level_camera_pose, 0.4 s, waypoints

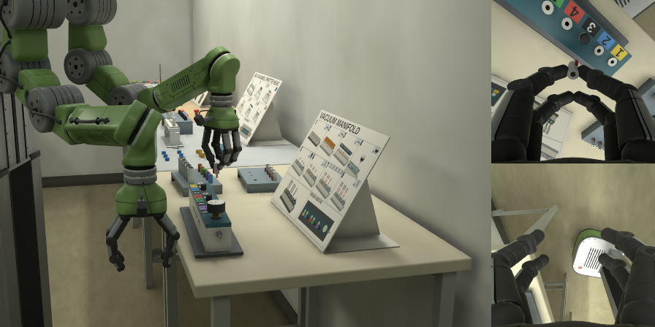R -191 449 1102, 0 100 0, -98 0 -20, 68, tips 18 -42 146, 18 42 146, -18 42 146, -18 -42 147. L -62 380 1589, 0 100 1, -73 -1 69, 8, tips 18 12 147, 18 -13 147, -18 -5 144, -18 8 144. Base. Camera 1384, 0 23 97, 100 0 0
R452612526500600500402500480068t500500500i500500500m500500500r500500500 L485595647500600501427499569008t500500500i500500500m500500500r500500500 B500500500

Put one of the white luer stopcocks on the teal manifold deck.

R452612525500600500402500480068i500501500r500499500 L483593618500600500427500569000t500493497i500510496m500502499r500497499
